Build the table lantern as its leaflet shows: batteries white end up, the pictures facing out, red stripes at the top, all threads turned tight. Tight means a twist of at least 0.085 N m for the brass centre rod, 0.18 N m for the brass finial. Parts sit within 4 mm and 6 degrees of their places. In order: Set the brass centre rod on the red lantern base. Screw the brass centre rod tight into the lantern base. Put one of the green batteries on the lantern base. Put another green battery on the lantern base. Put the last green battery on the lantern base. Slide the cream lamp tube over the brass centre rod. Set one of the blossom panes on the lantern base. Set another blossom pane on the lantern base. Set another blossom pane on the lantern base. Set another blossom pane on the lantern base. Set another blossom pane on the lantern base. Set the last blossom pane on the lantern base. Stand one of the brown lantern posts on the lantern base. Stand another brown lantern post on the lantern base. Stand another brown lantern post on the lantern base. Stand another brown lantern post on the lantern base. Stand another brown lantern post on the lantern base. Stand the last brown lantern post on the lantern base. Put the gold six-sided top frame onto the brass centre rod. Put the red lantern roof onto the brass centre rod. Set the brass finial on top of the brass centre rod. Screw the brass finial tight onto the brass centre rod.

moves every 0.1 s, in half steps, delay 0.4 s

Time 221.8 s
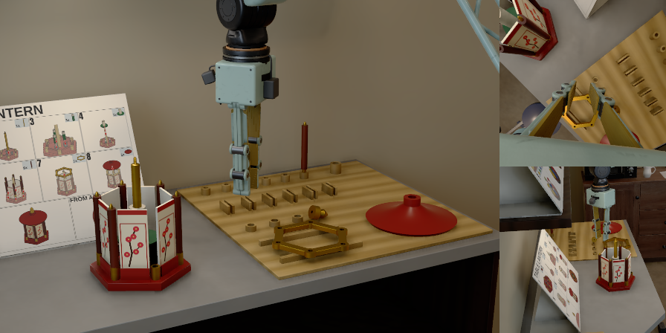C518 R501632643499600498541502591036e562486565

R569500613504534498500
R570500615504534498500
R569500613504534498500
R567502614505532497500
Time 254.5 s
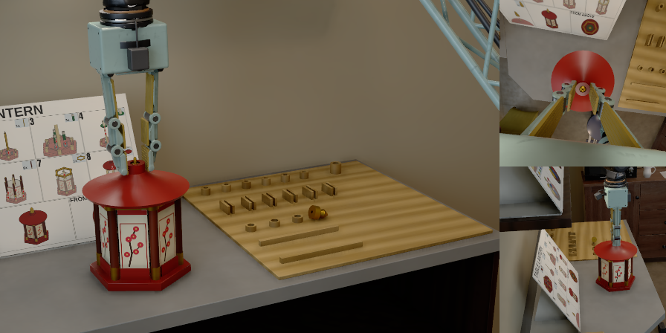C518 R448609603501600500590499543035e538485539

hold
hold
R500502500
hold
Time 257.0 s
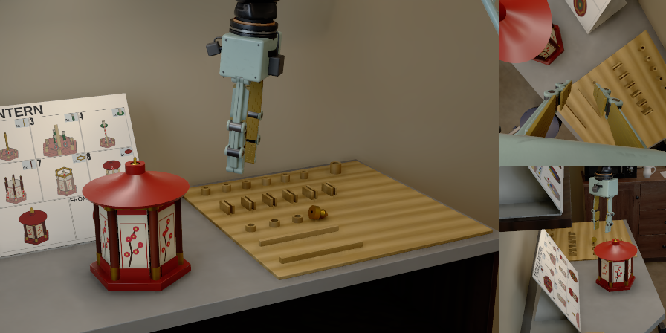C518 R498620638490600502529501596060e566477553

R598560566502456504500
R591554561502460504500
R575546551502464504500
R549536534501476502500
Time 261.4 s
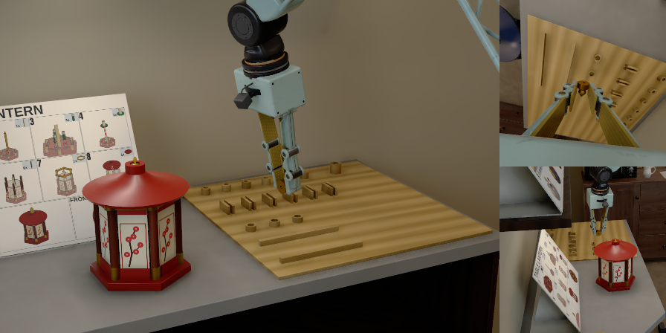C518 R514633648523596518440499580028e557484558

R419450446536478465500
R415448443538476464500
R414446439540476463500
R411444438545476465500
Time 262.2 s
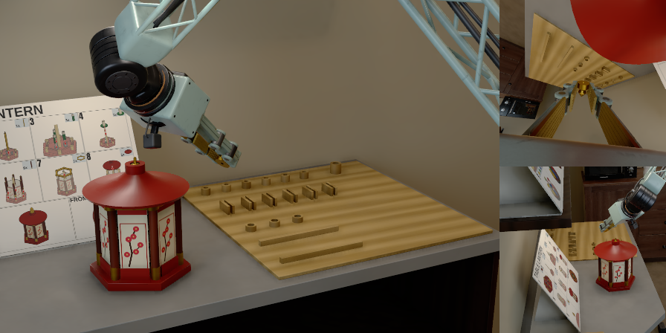C518 R482612624547556568418499557028e525490527

R408464437553474477500
R414480439551476478500
R426506447545480483500
R444528462536484487500
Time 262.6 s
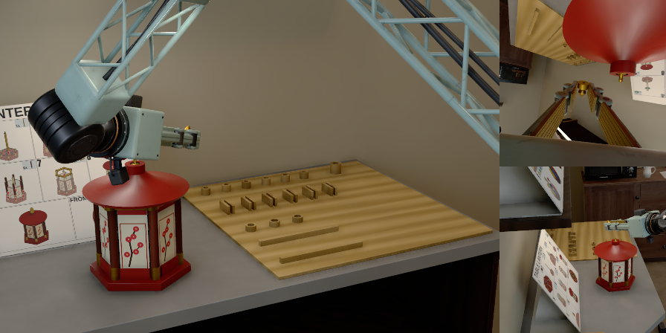C518 R463601611540522589409499541028e510499513

R468536480523490492500
R488530494
hold
R500504500
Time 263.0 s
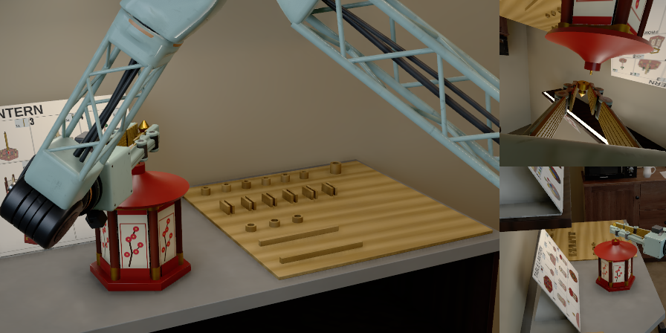C518 R448600600527491596404500527028e495514505

hold
hold
hold
hold
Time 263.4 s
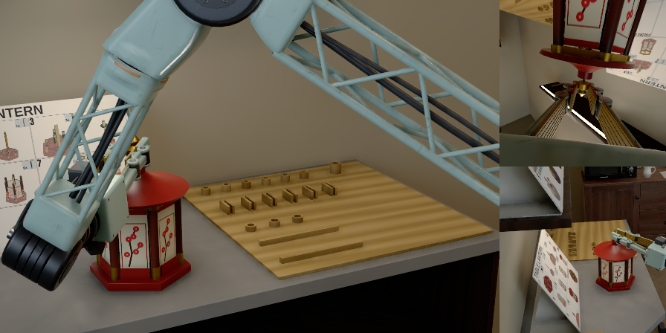C518 R447604600525486596403500526028e491519506

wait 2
R501498502
R501500502
R501504502
R498510501
R500512500
R500512500
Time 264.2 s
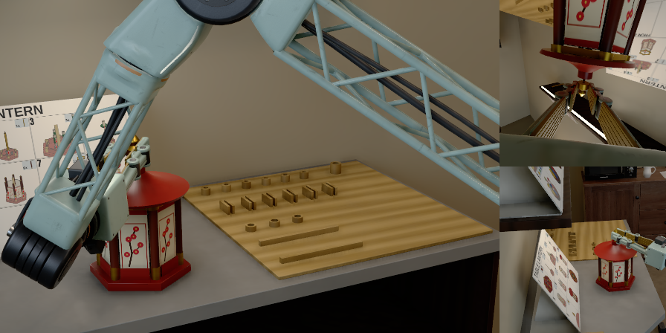C518 R447604600525486596403500526028e492519506

R500510500
R500508500
hold
hold
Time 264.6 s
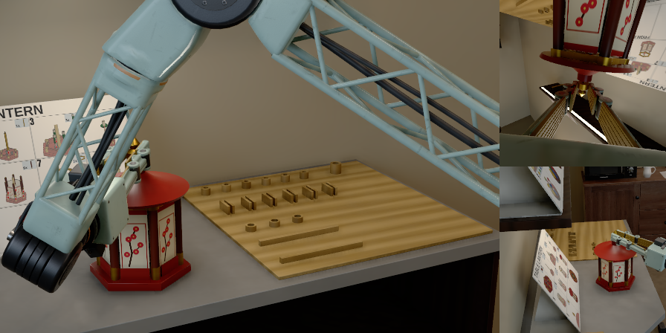C518 R447606600525486596403500526028e490520506

R500504500501500502520
hold
hold
hold
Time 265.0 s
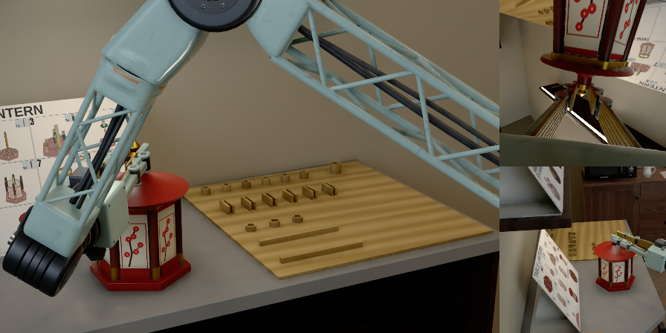C518 R447607600525486596403500526028e490521506

hold
R500500500496500500500
R499498503490500502500
R501496502478500506500
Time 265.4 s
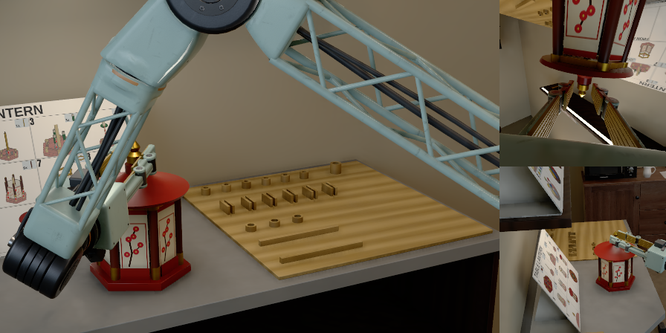C518 R447608600525486596403499526049e490521506

R501498502467500509500
R503496501455500513500
R502498504445500515500
R502494504440498518500
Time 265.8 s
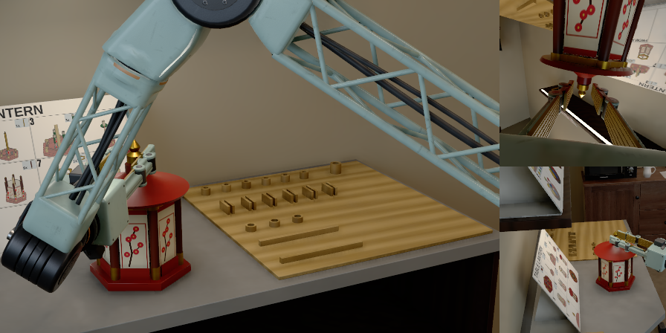C518 R447608600526493596403500526049e492518505

R499494503438498518500
R501496502435498517500
R499496503435498517500
R503494505438498518500
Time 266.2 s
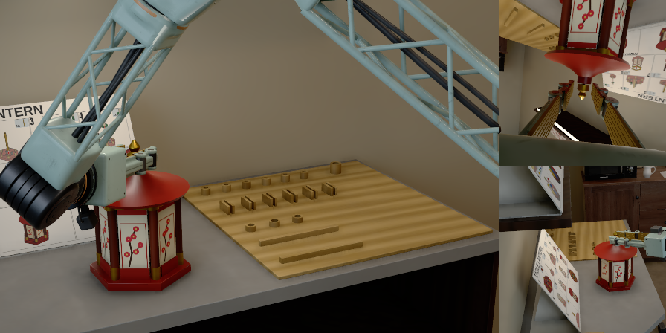C518 R447607601525527593404500526049e506500505

R502494504438500518500
R503494505438500518500
R501494506438498518500
R503496507438498518500
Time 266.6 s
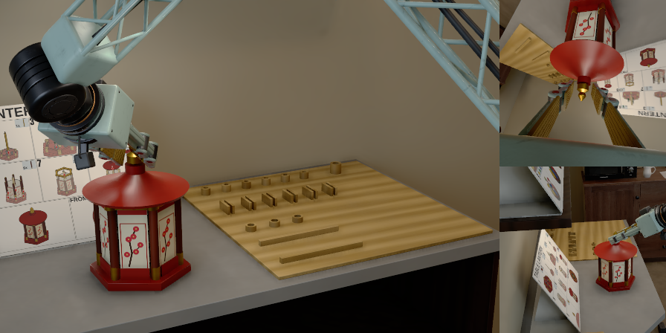C518 R447606601520564574403501526049e523486510

R503496507438500518500
R502498508442500517500
R502498508448500516500
R503500505458500513500
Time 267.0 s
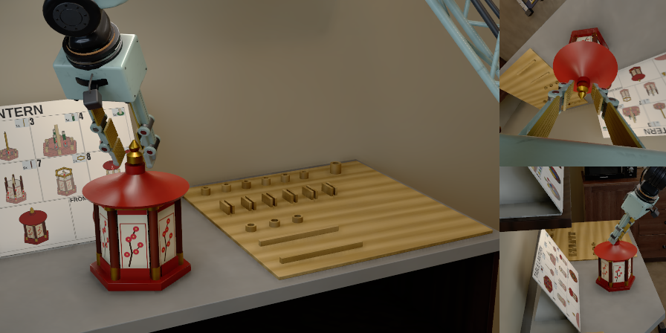C518 R447605602512590541403501526049e535480521

R504500503471500509500
R503502501482500504500
R503502501492500502500
hold
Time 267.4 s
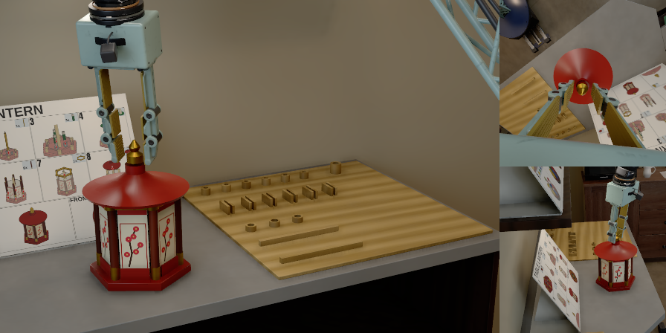C518 R447604603503599511403500526049e539482532

hold
hold
hold
R500500500500500500460
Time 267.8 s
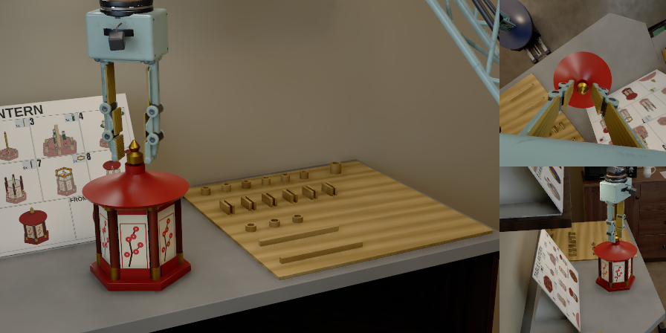C518 R448604603500600500403500525049e540484538

R500500500500500500460
R500500500500500500460
R500500500500500500460
R500500500500500500469
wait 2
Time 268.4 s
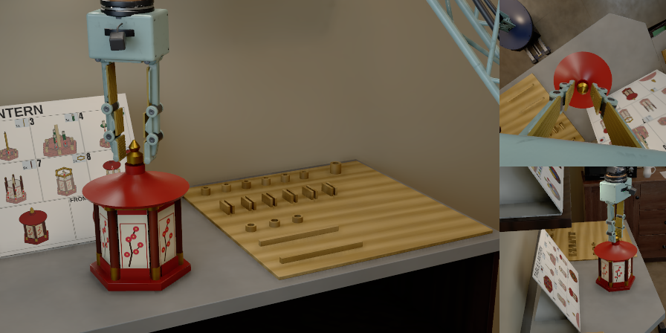C518 R448604604500600500403500525031e540484538

R500500500500522500500
R500500500500556500500
R500500500500578500500
R500500500500584500500
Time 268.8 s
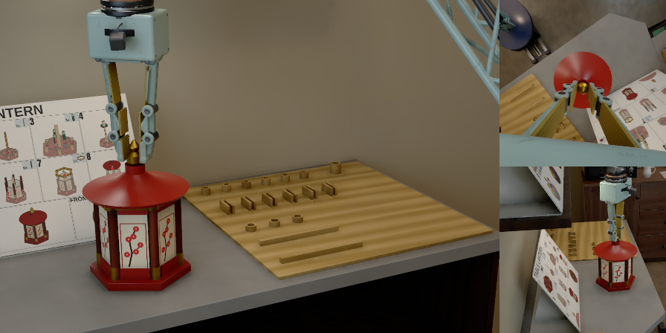C518 R448604604500600500403500525029e540484538

R500500500500586500500
R500500500500586500500
R500500500500584500500
R500500500500584500500
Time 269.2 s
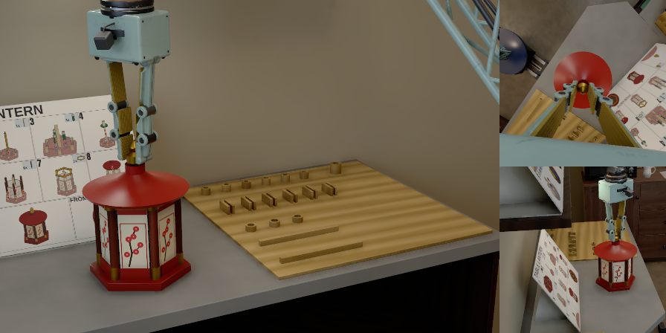C518 R448604603500600500427500568029e540484538

R500500500500586500500
R500500500501586502500
R500500500501584502500
R500500500500584500500
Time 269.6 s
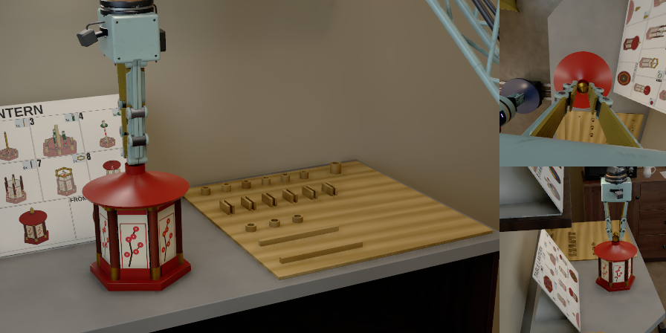C518 R448604603500600500480500598029e540484538

R498500501500586500500
R500500500500586500500
R500500500501586502500
R500500500501586502500
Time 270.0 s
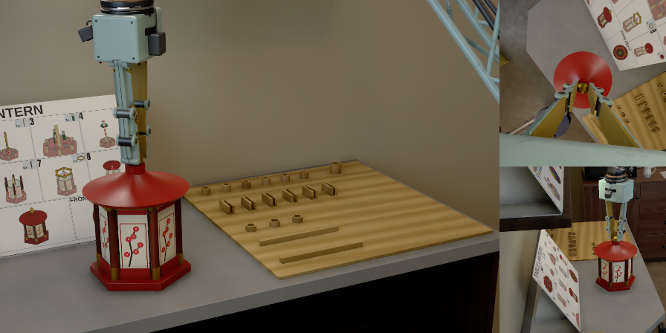C518 R448604603500600500533500594029e540484538

R500500500500586500500
R500500500498584501500
R500500500498584501500
R500500500500584500500
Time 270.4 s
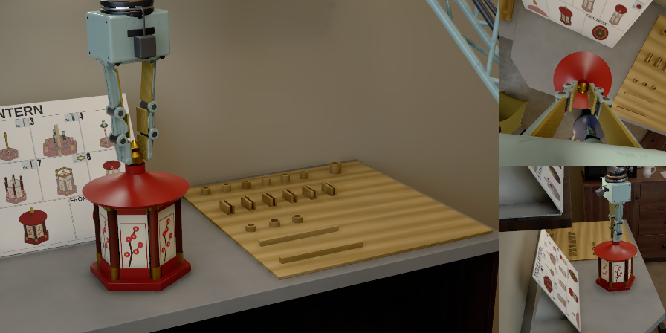C518 R448604603500600501587500550029e540484538

R498500501500586500500
R500500500501586502500
R500500500501586502500
R500500500501584502500
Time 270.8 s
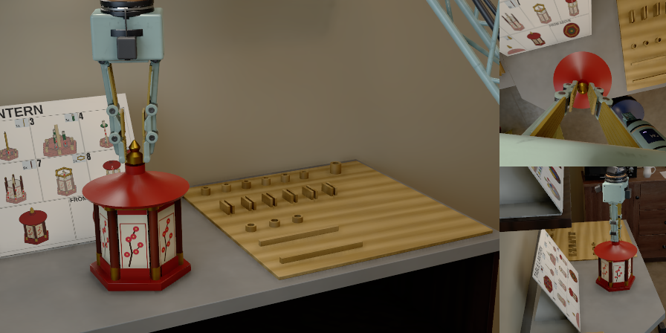C518 R448604603500600500600500490029e539484538

R500500500500586500500
R500500500501586502500
R500500500501586502500
R500500500501584502500
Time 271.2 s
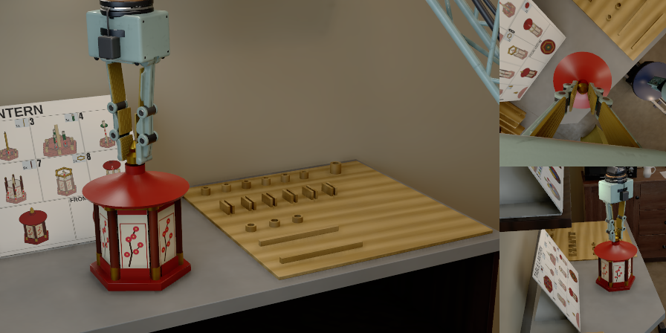C518 R448604603500600500575500434029e539484538

R500500500501584502500
R500500500501584502500
R500500500500586500500
R500500500500570500500
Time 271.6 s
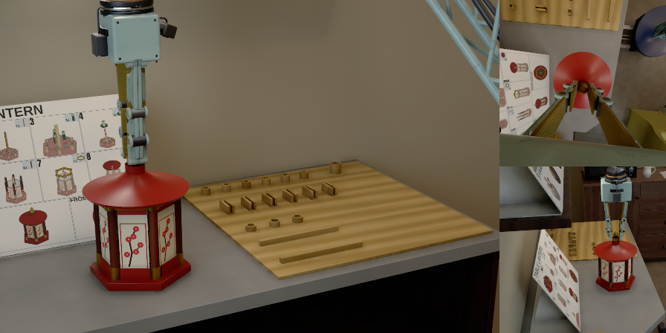C518 R448604603500600500530500404029e540484538

R500500500500538500500
hold
hold
R500500500500498500510
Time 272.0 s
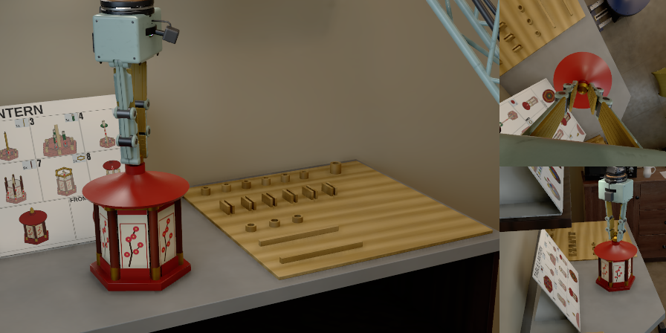C518 R448604603500600500465500406029e540484538

hold
hold
hold
R500500500500496500500
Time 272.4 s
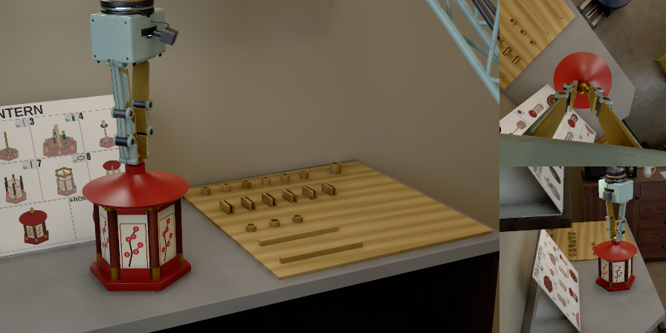C518 R448604603500600500460500408029e540484538

R500500500500470500500
R500500500500436500500
R500500500500418500500
R500500500500414500500
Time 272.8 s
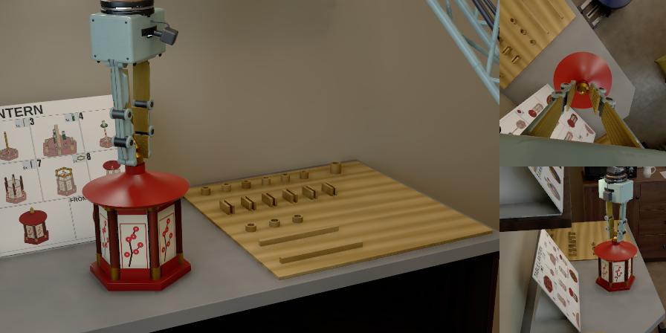C518 R448604603500600500462500408039e540484538

R500500500500414500500
R500500500500414500500
R500500500502414499500
R500500500502414499500
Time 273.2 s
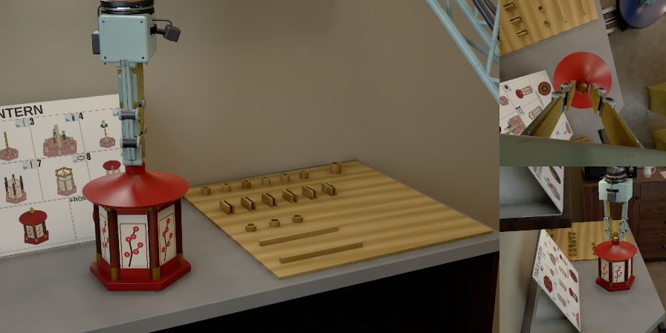C518 R448604603500600500513500401039e540484539

R500500500500414500500
R500500500500414500500
R500500500500414500500
R500500500500416500500
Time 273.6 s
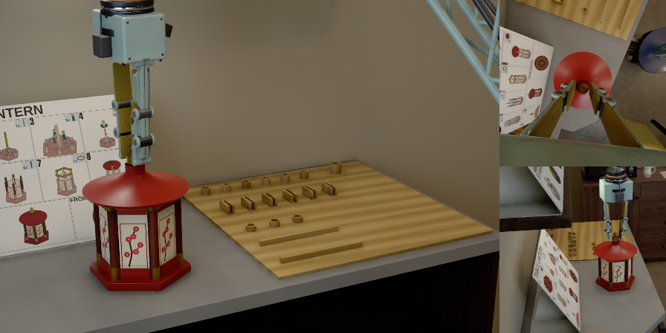C518 R448604603500600500563500423039e540484538

R500500500500416500500
R500500500500416500500
R500500500500414500500
R500500500502414499500
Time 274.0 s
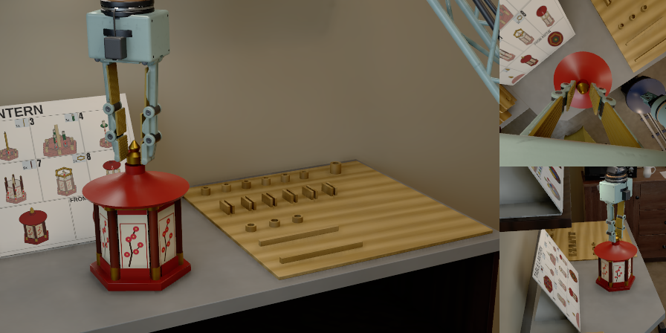C518 R448604603500600500598500482039e540484538

R500500500502414499500
R500500500500416500500
R501500502499416498500
R500500500500414500500
